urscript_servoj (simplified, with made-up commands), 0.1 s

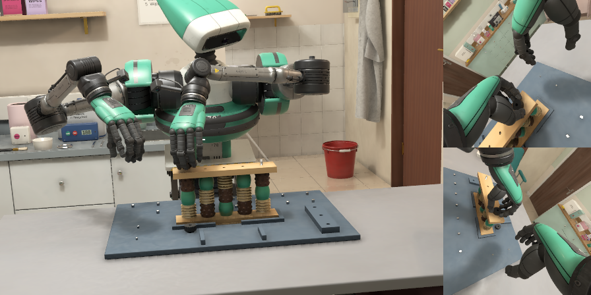R joints 86 58 -52 98 90 -79 -9, 561 -226 193, 0 -1 -100, 71 71 0, 64, tips 15 7 124, 21 86 125, 4 86 125, -13 87 122, -28 89 109. L joints 109 13 -86 87 68 -75 56, 562 -93 164, -1 2 -100, -94 35 2, 20, tips 15 -28 125, 21 -62 125, 4 -64 125, -13 -57 122, -27 -60 109. Torso joints 187. Base. Camera 1998 -119 490, -98 8 -20, 9 99 -5
right: servoj([1.4954, 1.0155, -0.9063, 1.7018, 1.5731, -1.3804, -0.1563])
right: rq_move(85)
right: set_thumb([0.015, 0.007, 0.124])
right: set_index([0.021, 0.086, 0.125])
right: set_middle([0.004, 0.086, 0.125])
right: set_ring([-0.013, 0.087, 0.122])
right: set_little([-0.028, 0.089, 0.109])
left: servoj([1.9083, 0.2342, -1.5038, 1.5160, 1.1845, -1.3133, 0.9740])
left: rq_move(202)
left: set_thumb([0.015, -0.028, 0.125])
left: set_index([0.021, -0.062, 0.125])
left: set_middle([0.004, -0.064, 0.125])
left: set_ring([-0.013, -0.057, 0.122])
left: set_little([-0.027, -0.060, 0.109])
set_torso([0.187])
set_base([0.000, 0.000, 0.0000])

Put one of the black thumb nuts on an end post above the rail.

right: rq_move(84)
left: servoj([1.8756, 0.2745, -1.4672, 1.5187, 1.2486, -1.2340, 0.7392])
left: rq_move(209)
left: set_thumb([0.016, -0.029, 0.125])
left: set_index([0.021, -0.062, 0.124])
left: set_middle([0.004, -0.063, 0.125])
left: set_little([-0.027, -0.061, 0.109])
set_base([0.000, 0.000, 0.0002])
